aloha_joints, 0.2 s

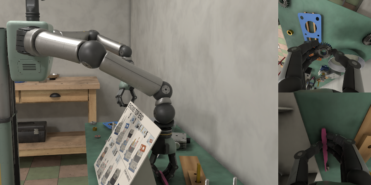R joints 85 49 -123 50 -58 20 98, 568 -556 19, -1 -1 -100, 100 -1 -1, 7, tips 0 -13 143, 23 12 146, 0 12 146, -23 11 146. L joints 97 41 -111 96 -63 15 -21, 537 178 133, -7 -25 -97, 97 22 -13, 44, tips 0 28 144, 23 -24 146, 0 -33 147, -23 -25 146. Torso joints 782. Base. Camera 281 -1614 512, 18 97 -17, 98 -18 1
[1.686, 0.716, -1.943, 1.668, -1.096, 0.260, -0.359, 0.35, 0.000, 0.028, 0.144, 0.023, -0.024, 0.146, 0.000, -0.033, 0.147, -0.023, -0.025, 0.146, 1.478, 0.850, -2.150, 0.864, -1.016, 0.346, 1.712, 0.05, 0.000, -0.013, 0.143, 0.023, 0.012, 0.146, 0.000, 0.012, 0.146, -0.023, 0.011, 0.146, 0.782, 0.000, 0.000, 0.000]

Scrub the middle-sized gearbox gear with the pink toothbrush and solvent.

[1.687, 0.718, -1.942, 1.671, -1.097, 0.260, -0.358, 0.23, 0.000, 0.012, 0.139, 0.023, -0.021, 0.145, 0.000, -0.015, 0.143, -0.023, -0.019, 0.144, 1.533, 0.883, -2.142, 0.920, -1.064, 0.322, 1.707, 0.00, 0.000, 0.021, 0.120, 0.023, -0.008, 0.136, 0.000, -0.009, 0.136, -0.023, -0.010, 0.136, 0.782, 0.000, 0.000, 0.000]
